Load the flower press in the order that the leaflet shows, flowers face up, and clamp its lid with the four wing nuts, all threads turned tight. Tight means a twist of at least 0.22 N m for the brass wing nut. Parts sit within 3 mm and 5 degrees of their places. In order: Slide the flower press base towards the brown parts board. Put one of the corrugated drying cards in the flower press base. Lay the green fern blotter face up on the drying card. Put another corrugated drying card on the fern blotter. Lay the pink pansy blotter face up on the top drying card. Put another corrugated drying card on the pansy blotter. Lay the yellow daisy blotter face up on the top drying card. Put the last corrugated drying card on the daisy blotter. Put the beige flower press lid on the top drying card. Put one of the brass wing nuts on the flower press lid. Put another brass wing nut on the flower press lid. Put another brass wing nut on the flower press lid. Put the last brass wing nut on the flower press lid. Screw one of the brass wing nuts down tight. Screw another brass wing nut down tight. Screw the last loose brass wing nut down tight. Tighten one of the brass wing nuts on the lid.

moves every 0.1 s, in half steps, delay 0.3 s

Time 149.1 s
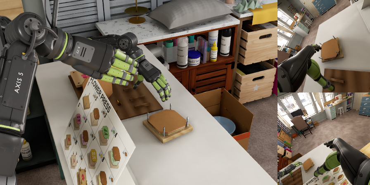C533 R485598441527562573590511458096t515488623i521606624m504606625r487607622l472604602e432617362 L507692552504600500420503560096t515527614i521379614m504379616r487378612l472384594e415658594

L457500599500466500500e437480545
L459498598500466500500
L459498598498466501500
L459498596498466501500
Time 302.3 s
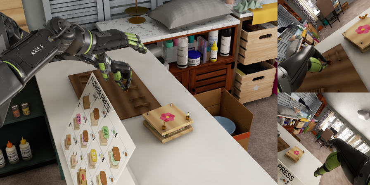C533 R490614468534590526573457554096t515488623i521606624m504607625r487607622l472605602e429583371 L492692562511599505409512461000t515458624i517446626m506455563r490459557l478459552e403665598

L594498466499538498500
L594496466499540498500
L592498467499538498500e563476468
L581502472499534498500
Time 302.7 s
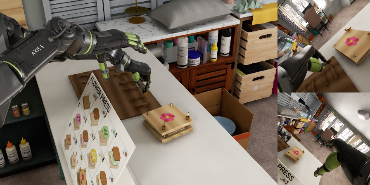C533 R490614468534590526573457554096t515488623i521606624m504607625r487607622l472605602e429583371 L512691555512599501401512488000t515458624i517446626m506455563r490458556l478459551e416663592

L568504477499528496500
L545506485499520496500
L525508492499512498500
L508506497
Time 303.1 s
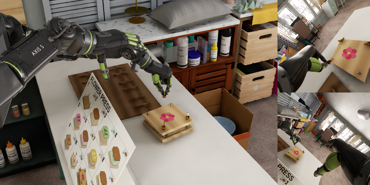C533 R490614468534590526573457554096t515488623i521606624m504607625r487607622l472605602e429583371 L528692549512599498401512510000t515458624i517446626m506455563r490458556l478459551e429658585

L500502500
hold
hold
hold
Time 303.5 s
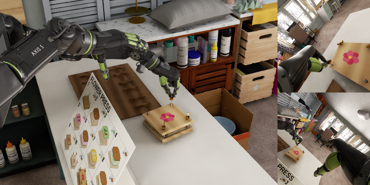C533 R489614468534590526573457554096t515488623i521606624m504607625r487607622l472605602e428583371 L531693548513599497402513516000t515458624i517446626m506455563r490458556l478459551e431658583

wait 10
Lt504485495r500499499
hold
hold
hold
hold
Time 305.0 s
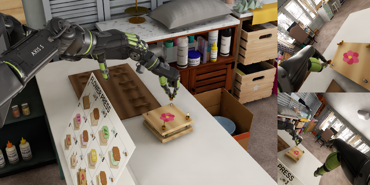C533 R490614468534590526573457554096t515488623i521606624m504607625r487607622l472605602e429583371 L531693548513599497402513515000t516458624i517446626m506455563r490458556l478459551e431658583

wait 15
Lt505486494
hold
hold
hold
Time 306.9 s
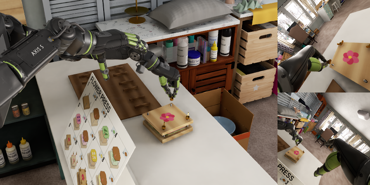C533 R490614468534590526573457554096t515488623i521606624m504607625r487607622l472605602e428583371 L531693548513599497402513515000t516458624i517445626m506455563r490457556l478459551e431658583

hold
hold
hold
hold
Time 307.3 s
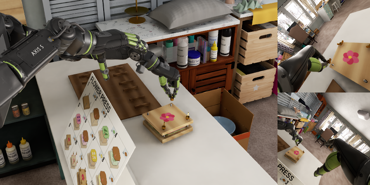C533 R490614468534590526573457554096t515488623i521606624m504607625r487607622l472605602e428583371 L531693548513599497402513515000t517458624i517445626m506455563r490457556l478459551e431658583

hold
hold
Lt502486495i501514495
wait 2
L497500499502500499500
